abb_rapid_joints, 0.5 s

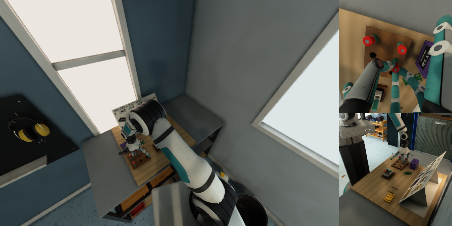R joints -35 50 96 0 33 51, 511 323 883, 0 0 -100, 96 -27 0, 14, tips 0 -15 147, 112 -36 130, 9 13 147, -9 12 147, -112 -36 130. Torso joints 790. Base. Camera 22 170 1739, 69 -17 -70, -23 -97 0
MoveAbsJ [-35.4,50.4,96.1,0.5,33.3,50.8], vmax, fine, tool0;
g_MoveTo 14.5;
Set_thumb [0.0,-15.3,146.5];
Set_index [112.1,-36.4,129.8];
Set_middle [9.3,12.6,146.5];
Set_ring [-8.9,11.8,146.7];
Set_little [-112.1,-36.4,129.8];
Set_torso [789.6];
Set_base [0.0,0.0,0.0];

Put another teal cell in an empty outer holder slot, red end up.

MoveAbsJ [-34.3,46.1,98.2,0.4,35.6,50.1], vmax, fine, tool0;
g_MoveTo 0.0;
Set_thumb [0.0,-3.5,139.4];
Set_index [101.0,-32.7,139.4];
Set_middle [3.5,4.1,140.4];
Set_ring [-3.0,3.3,140.7];
Set_little [-100.6,-32.6,139.4];
